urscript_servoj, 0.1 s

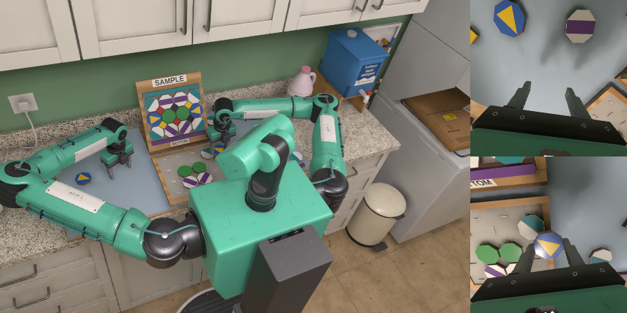R joints 89 35 -94 106 -93 85 -114, 553 -121 80, 1 0 -100, 9 -100 0, 55. L joints 105 51 -115 107 95 -74 79, 563 276 80, 0 0 -100, 44 -90 0, 68. Torso joints 651. Base. Camera -412 373 1207, 59 -35 -73, -40 -91 11
servoj([1.5464, 0.6138, -1.6475, 1.8524, -1.6264, 1.4865, -1.9942]) # right
rq_move(127) # right
servoj([1.8268, 0.8925, -2.0119, 1.8720, 1.6512, -1.2887, 1.3847]) # left
rq_move(97) # left
set_torso([0.651])
set_base([0.000, 0.000, 0.0000])

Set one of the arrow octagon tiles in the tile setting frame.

servoj([1.5411, 0.5899, -1.6528, 1.8806, -1.6258, 1.4801, -2.2040]) # right
rq_move(148) # right
servoj([1.8374, 0.9491, -2.0347, 1.7757, 1.6740, -1.2937, 1.1581]) # left
